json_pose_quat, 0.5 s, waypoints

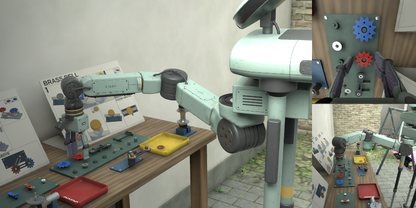R 809 28 36, 0 -1 -100, 98 -21 0, 58. Camera -90 1233 675, 41 -86 -30, -91 -42 -4
{"arm": {"position": [0.809, 0.028, 0.036], "rotation": [0.002, 0.778, 0.628, -0.003], "gripper": 0.058}}

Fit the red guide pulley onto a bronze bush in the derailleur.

{"arm": {"position": [0.809, 0.027, 0.032], "rotation": [0.001, 0.778, 0.628, 0.001], "gripper": 0.041}}
